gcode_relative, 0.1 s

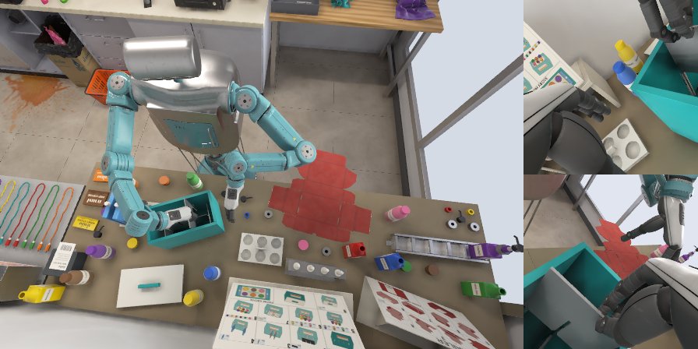R 491 47 234, -3 3 -100, -47 88 4, 0, tips 15 39 123, 21 52 124, 3 51 124. L 420 220 236, 0 0 -100, -100 0 0, 96, tips 15 12 123, 21 -106 124, 4 -106 125. Base. Camera 661 376 1205, -38 -5 -93, -12 99 -1

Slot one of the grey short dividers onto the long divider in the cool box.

T1 G91 G1 X0.0 Y0.2 Z-3.0 A0.0 B0.0 C0.0 S0.2
